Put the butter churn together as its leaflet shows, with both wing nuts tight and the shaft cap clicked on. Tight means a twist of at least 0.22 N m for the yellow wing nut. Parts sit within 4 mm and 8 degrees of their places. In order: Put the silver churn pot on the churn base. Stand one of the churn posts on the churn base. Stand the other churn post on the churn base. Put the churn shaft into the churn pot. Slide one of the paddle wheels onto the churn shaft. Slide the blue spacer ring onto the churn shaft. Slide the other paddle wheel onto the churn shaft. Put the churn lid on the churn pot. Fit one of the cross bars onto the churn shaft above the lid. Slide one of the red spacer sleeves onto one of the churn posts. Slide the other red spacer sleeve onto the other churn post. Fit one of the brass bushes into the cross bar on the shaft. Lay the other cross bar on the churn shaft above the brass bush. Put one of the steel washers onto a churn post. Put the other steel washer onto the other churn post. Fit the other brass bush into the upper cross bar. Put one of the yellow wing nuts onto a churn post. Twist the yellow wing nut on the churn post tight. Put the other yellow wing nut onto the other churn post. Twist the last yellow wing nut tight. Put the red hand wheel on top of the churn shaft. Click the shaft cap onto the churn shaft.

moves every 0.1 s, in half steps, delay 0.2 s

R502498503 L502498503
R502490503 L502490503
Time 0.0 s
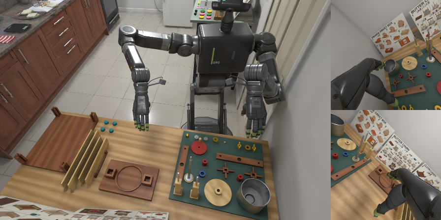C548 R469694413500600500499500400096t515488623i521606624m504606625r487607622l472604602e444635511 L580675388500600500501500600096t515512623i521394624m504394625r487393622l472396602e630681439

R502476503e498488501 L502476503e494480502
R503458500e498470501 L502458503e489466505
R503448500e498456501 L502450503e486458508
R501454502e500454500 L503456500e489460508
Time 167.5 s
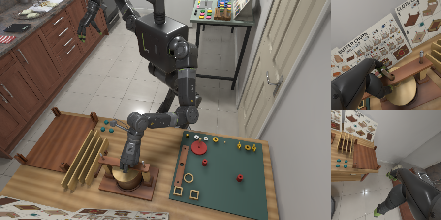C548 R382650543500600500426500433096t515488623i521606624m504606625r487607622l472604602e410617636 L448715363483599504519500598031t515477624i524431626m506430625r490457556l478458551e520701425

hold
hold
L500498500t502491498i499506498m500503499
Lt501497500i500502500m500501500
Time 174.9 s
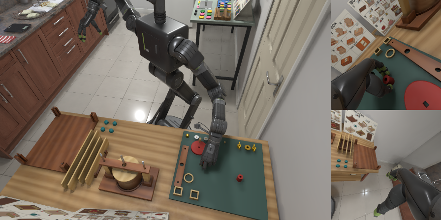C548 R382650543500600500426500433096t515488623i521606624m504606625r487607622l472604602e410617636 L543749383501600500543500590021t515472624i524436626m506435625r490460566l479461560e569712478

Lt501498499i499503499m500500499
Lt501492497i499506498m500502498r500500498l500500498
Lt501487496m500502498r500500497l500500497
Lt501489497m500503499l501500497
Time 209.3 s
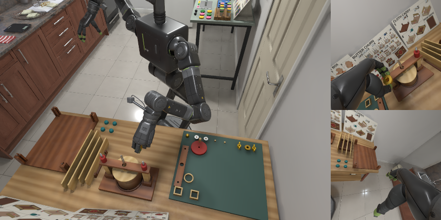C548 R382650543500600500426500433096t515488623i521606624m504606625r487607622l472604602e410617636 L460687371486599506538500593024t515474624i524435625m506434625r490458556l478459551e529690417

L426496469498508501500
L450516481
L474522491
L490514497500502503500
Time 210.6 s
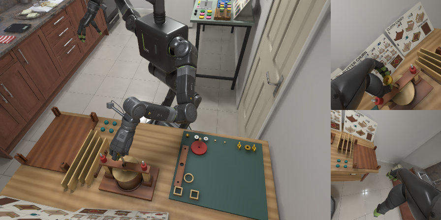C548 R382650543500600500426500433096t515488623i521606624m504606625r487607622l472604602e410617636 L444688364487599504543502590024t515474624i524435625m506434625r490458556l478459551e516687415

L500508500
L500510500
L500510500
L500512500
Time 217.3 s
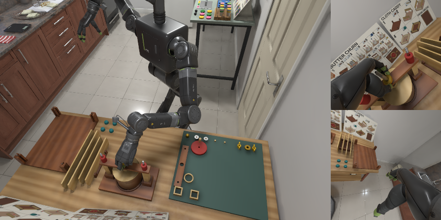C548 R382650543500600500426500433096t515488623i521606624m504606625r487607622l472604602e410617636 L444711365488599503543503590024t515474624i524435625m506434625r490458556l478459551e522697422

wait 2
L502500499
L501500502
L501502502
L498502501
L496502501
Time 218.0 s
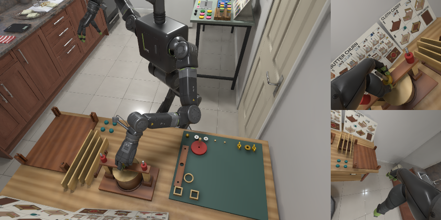C548 R382650543500600500426500433096t515488623i521606624m504606625r487607622l472604602e410617636 L445711365488599503543503590024t515474624i524435626m506434625r490458556l478459551e522697422

L496502498
hold
L499500496
L502502496
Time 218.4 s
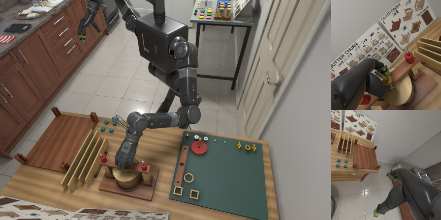C548 R382650543500600500426500433096t515488623i521606624m504606625r487607622l472604602e410617636 L444711365488599503543503590024t515474624i524435625m506434625r490458556l478459551e522697422

L503502498
L503502500
L502500503
hold
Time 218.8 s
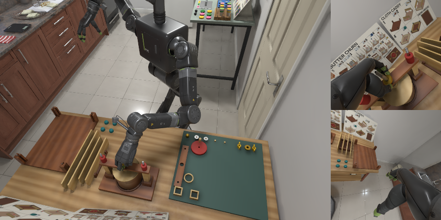C548 R382650543500600500426500433096t515488623i521606624m504606625r487607622l472604602e410617636 L444711365488599503543502590024t515474624i524435625m506434625r490458556l478459551e522697422

L500502500
L499502498
hold
hold
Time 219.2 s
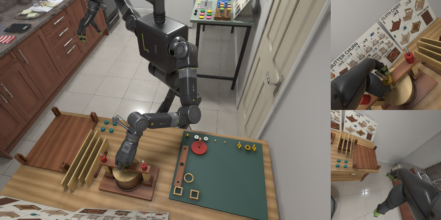C548 R382650543500600500426500433096t515488623i521606624m504606625r487607622l472604602e410617636 L445711365488599503543503590024t515474624i524435626m506434625r490458556l478459551e522697422

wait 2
L502502499
L503502500
L502502503t500486496i499508498m499506498r499499499
L500502503
L495502503
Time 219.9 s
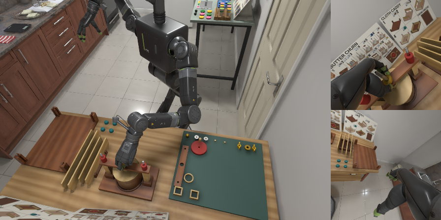C548 R382650543500600500426500433096t515488623i521606624m504606625r487607622l472604602e410617636 L445711365488599503543503590024t515474624i524435626m506434625r490457556l478459551e522697422

L494502499
L495500496
L498500494
L501502494
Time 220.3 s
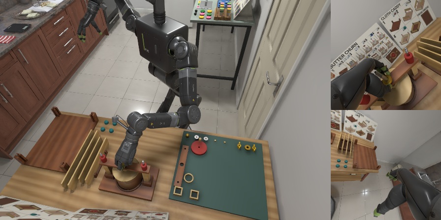C548 R382650543500600500426500433096t515488623i521606624m504606625r487607622l472604602e410617636 L444711365489599503543502590024t514473624i525435626m505434625r489457556l478459551e522697422

L505502497
L507502500
L507502503
L503502505t502487497
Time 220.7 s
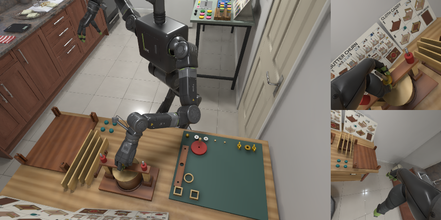C548 R382650543500600500426500433096t515488623i521606624m504606625r487607622l472604602e410617636 L444711365488599503543503590024t514473624i525435626m505434625r489457556l478459551e522697422

L500502503
L497502500
L498502497
hold
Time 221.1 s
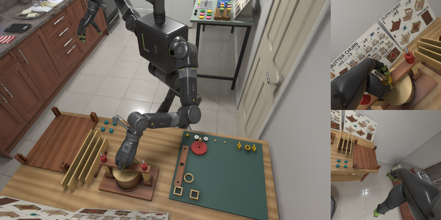C548 R382650543500600500426500433096t515488623i521606624m504606625r487607622l472604602e410617636 L444711365488599503543503590024t514473624i525435626m505434625r489457556l478459551e522697422

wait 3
L499500498
L499502496
L499502496
L499500496
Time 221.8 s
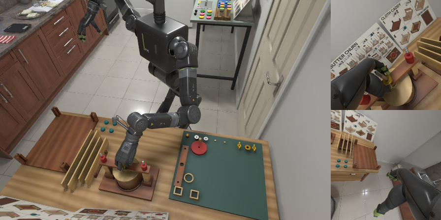C548 R382650543500600500426500433096t515488623i521606624m504606625r487607622l472604602e410617636 L444711364488599503543502590024t514473624i525435626m505434625r489457556l478459551e522697422

L499500496
L498502497
L498502497
hold
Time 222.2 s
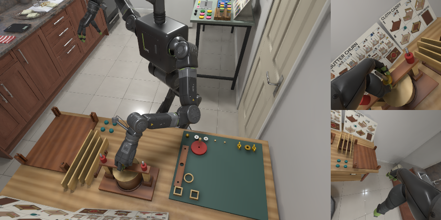C548 R382650543500600500426500433096t515488623i521606624m504606625r487607622l472604602e410617636 L444711364488599503543502590024t514473624i525435626m505434625r489457556l478459551e522697422

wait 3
L498502497
L497504495
L497508495t503487497i498509497
L498508497
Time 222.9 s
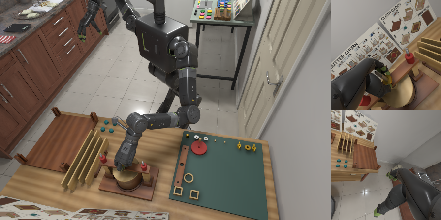C548 R382650543500600500426500433096t515488623i521606624m504606625r487607622l472604602e410617636 L444712364489599503543502590024t514474624i525435626m505434625r489457556l478459551e521697422

hold
hold
Lt501487497i499507498m500505498
Lt501494499i499503499m500502499
Lt500501500i500499500m500499500
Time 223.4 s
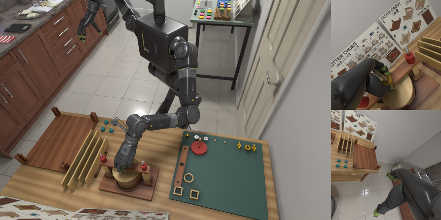C548 R382650543500600500426500433096t515488623i521606624m504606625r487607622l472604602e410617636 L444713363488599503543502590024t515474624i524436625m505435625r489457556l478459551e521697422

Lt500501500
Lt500501500i500499500m500498500
Lt500502500i500498500m500498500
Lt500503500i500496500m500496500
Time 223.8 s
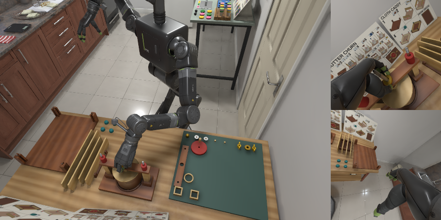C548 R382650543500600500426500433096t515488623i521606624m504606625r487607622l472604602e410617636 L444713363488599503543502590028t515476624i524434625m505434625r489457556l478459551e521697422

Lt500509500i500489500m500490500r500502504l500501502
Lt500507500l501502505
Lt500504500m501494500r500502507l500501504
Lr500500504
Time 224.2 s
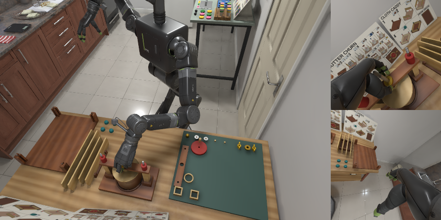C548 R382650543500600500426500433096t515488623i521606624m504606625r487607622l472604602e410617636 L443713363488599503543502590040t515482625i524427625m505427625r490458558l478459552e521697422

Lr500500502l500500502
Lr500500502
hold
Lr500500502l501500502
Lr500500502
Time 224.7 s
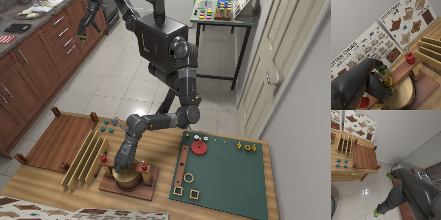C548 R382650543500600500426500433096t515488623i521606624m504606625r487607622l472604602e410617636 L443713363488599503543502590046t515484624i524423625m506423625r490459564l478460557e521697422

L500498500
L500484500l500500501
L500464500
L502432499
L500406500
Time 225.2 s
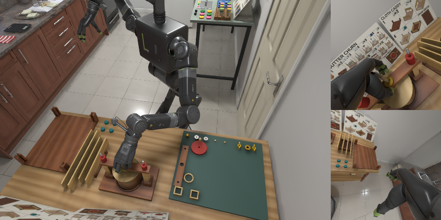C548 R382650543500600500426500433096t515488623i521606624m504606625r487607622l472604602e410617636 L444709363488599503543502590046t515484624i524423625m506423625r490459566l478460559e521696421

L503394500
L506402501499502498500
L517426503500510500500
L533454506500520500500
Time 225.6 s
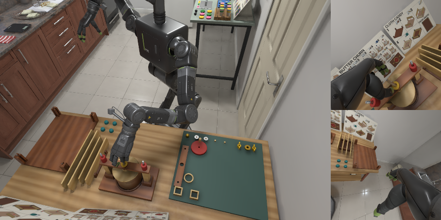C548 R382650543500600500426500433096t515488623i521606624m504606625r487607622l472604602e410617636 L444690363489599502544503590046t515484624i524423625m506423625r490459566l478460559e517689416

L553480509500530500500
L565496513502536499500
L572504515503540500500
L575508516503542500500
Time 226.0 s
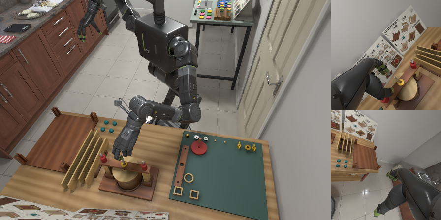C548 R382650543500600500426500433096t515488623i521606624m504606625r487607622l472604602e410617636 L453686365490599504558503581046t515484624i524423625m506423625r490459566l478460559e525687415

L574510514503544500500
L572512515502544499500
L572518515502542499500
L572526515502542499500
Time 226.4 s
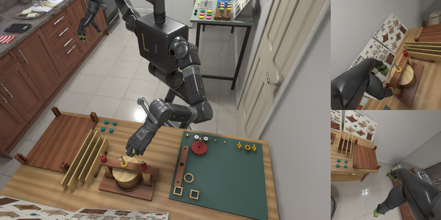C548 R382650543500600500426500433096t515488623i521606624m504606625r487607622l472604602e410617636 L467688369491599508579502561046t515484624i524423625m506423625r490459566l478460559e539687417

L571546514503540500500
L569570515502542499500
L569588515502542499500
L569596515502540499500
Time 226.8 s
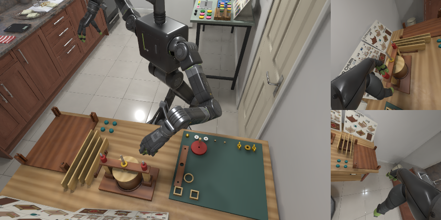C548 R382650543500600500426500433096t515488623i521606624m504606625r487607622l472604602e410617636 L483699372494599511594502533046t515484624i524423625m506423625r490459566l478460559e550690423

L566600514502540499500
L565600515500540497500
L566600514500540497500
L566600514500540497500
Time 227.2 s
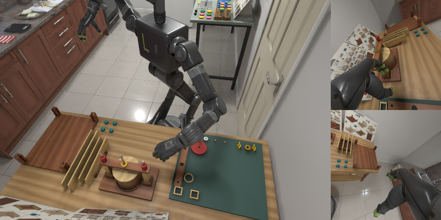C548 R382650543500600500426500433096t515488623i521606624m504606625r487607622l472604602e410617636 L497718375498599513600501506046t515484624i524423625m506423625r490459566l478460559e556694430

L564596514502538499500
L559594514502536499500
L544580510500528500500
L526564506499518498500
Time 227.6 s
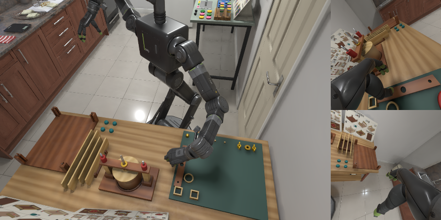C548 R382650543500600500426500433096t515488623i521606624m504606625r487607622l472604602e410617636 L508735378501599514599501484046t515484624i524423625m506423625r490459566l478460559e559696434

L508536501499508498500
hold
L499502498
hold
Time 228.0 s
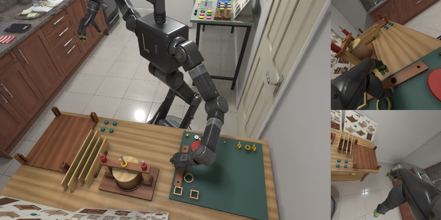C548 R382650543500600500426500433096t515488623i521606624m504606625r487607622l472604602e410617636 L512744379503599513597501476046t515484624i524423625m506423625r490459566l478460559e559697434

hold
L498498501
hold
L497506500
L494516499
L494528499502500499500
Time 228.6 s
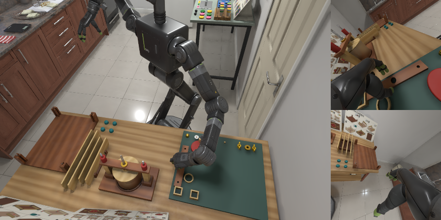C548 R382650543500600500426500433096t515488623i521606624m504606625r487607622l472604602e410617636 L512744379503599513597500476046t515484624i524423625m506423625r490459566l478460559e559697434

L496534501
L497534500
L497530500
L499518498
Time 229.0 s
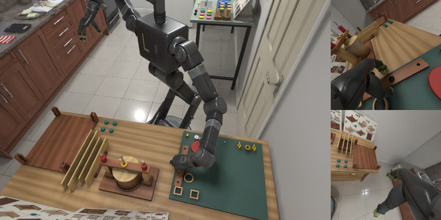C548 R382650543500600500426500433096t515488623i521606624m504606625r487607622l472604602e410617636 L512751379503599514597500476046t515484624i524423625m506423625r490459566l478460559e557699434

hold
hold
hold
hold
L497500500
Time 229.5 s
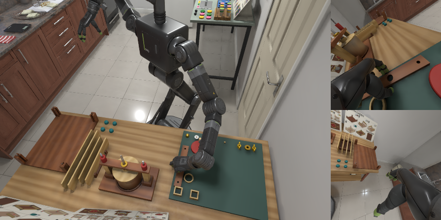C548 R382650543500600500426500433096t515488623i521606624m504606625r487607622l472604602e410617636 L512753379503599514597500476046t515484624i524423625m506423625r490459566l478460559e556700435

hold
Lm500499501
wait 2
Lt500496500i499504500m500503500
Lt500495500i499505500m500505500
Lt500495500i500505500
Lt500495500i500505500m500505500
Lt500496500i500505500m500504500
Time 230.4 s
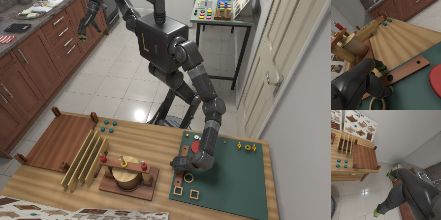C548 R382650543500600500426500433096t515488623i521606624m504606625r487607622l472604602e410617636 L512753379503599514597500476038t515480625i523427625m506427625r490459566l478460559e556700435

Lt500499500i500501500m500501500
Lt501487497i499506499m500506498r500500499l501500499
Lt502476493i499511497m499510496r500500497l501500497
Lt502475492i499512497m499511496
Lt502477493i499513496m499512496r500500497
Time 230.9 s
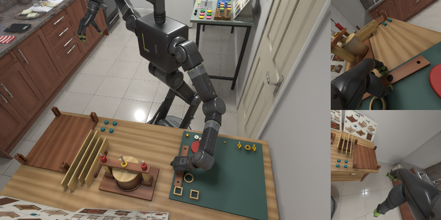C548 R382650543500600500426500433096t515488623i521606624m504606625r487607622l472604602e410617636 L512753379503599514597500476031t515476624i524430625m506430625r490459564l479460557e556700435

Lt502483496i499510498m500510498r500500497l501499498
Lt501487497i499508498m500508498l501499498
Lt501487497m500506498r500500497l500499498
Lt501489498i499506499m500505499l500500498
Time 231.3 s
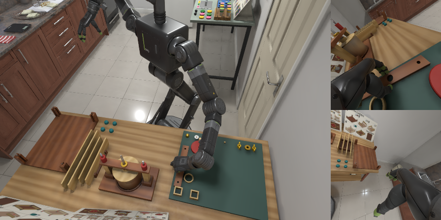C548 R382650543500600500426500433096t515488623i521606624m504606625r487607622l472604602e410617636 L512753379503599514597500476031t515477624i524431625m506431625r490459561l479460555e556700435

L497486500t501489498i499505499r500499497l500500498
L497468500l500499498
L493442497500498500500t501490498r500499498l500499498
L488422496500494500500i500505499m500504499r500499498
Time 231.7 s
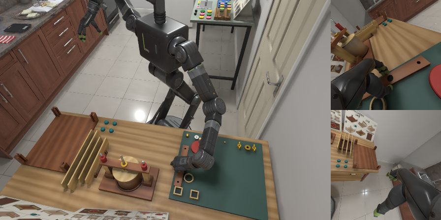C548 R382650543500600500426500433096t515488623i521606624m504606625r487607622l472604602e410617636 L511749379503599514597500476032t515477624i523430625m507430625r490459558l478459552e557699435

L473410492500482500500t501489498m499505499
L456406490500470500500t501488498i500506499r500499499
L442406487500460500500t501487497m499506498
L435404485500456500500m500506498e485498489
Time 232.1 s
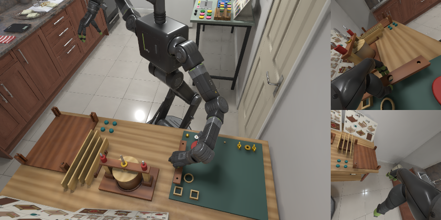C548 R382650543500600500426500433096t515488623i521606624m504606625r487607622l472604602e410617636 L506732377501599514600500490032t515477624i524430626m506430626r490458556l478458551e559696434

L434404483500454500500t501488498
L434404483500454500500
L432402484500454500500
L434402486501454502500t501489498m500505499
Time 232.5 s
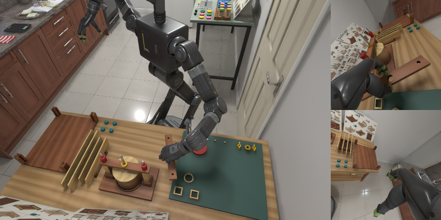C548 R382650543500600500426500433096t515488623i521606624m504606625r487607622l472604602e410617636 L493714374498599513598500521032t515477625i524430626m506430625r490457556l478458551e556695431

L434404486501454502500t501490498i499505499
L432406484500452500500t500491498m500504499
L428416482500450500500t500492498i499504499
L424434483500446500500
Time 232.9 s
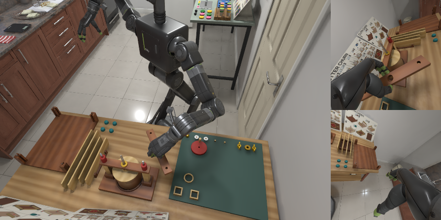C548 R382650543500600500426500433096t515488623i521606624m504606625r487607622l472604602e410617636 L480695371494599512586500551032t515477625i524430626m507430626r490457556l478458551e550690423

L418452482501444502500e431488468
L413466481501440502500t501489498i500505499m500505498e417494473
L413478481500438500500t501487498i499506499m500506498e409496479
L413486481500438500500t501486497
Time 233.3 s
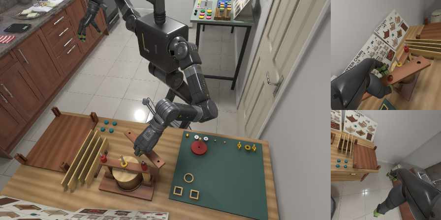C548 R382650543500600500426500433096t515488623i521606624m504606625r487607622l472604602e410617636 L464686367489599509561499579032t515477624i524431625m507430625r490457556l478458551e537687416

L418496482498442501500t501487497
L428502485498450501500t501488497
L449512490500464500500t501489498m499505498
L471522494500478500500
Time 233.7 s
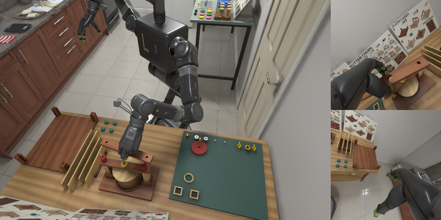C548 R382650543500600500426500433096t515488623i521606624m504606625r487607622l472604602e410617636 L450686364487599505531499595032t515477624i523430626m507430625r490457556l478458551e520685414

L488522496
hold
hold
hold
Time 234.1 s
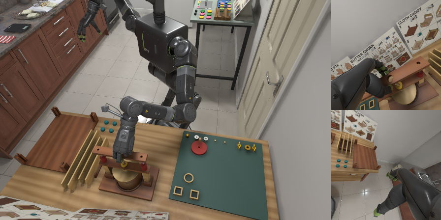C548 R382650542500600500426500433096t515488623i521606624m504606625r487607622l472604602e410617636 L446689363487599504521499598032t515477624i523430626m506430625r490457556l478458551e515686415

hold
hold
hold
L503498500
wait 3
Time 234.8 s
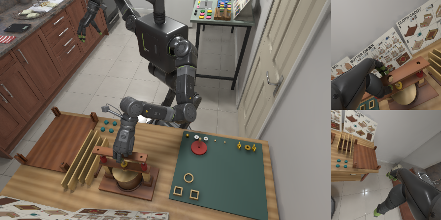C548 R382650543500600500426500433096t515488623i521606624m504606625r487607622l472604602e410617636 L446689363487599504522499598032t515477624i523430626m506430625r490457556l478458551e516687415

hold
L503504500500498503500
L503508500499498506500
L503510500
L503510500500500503500
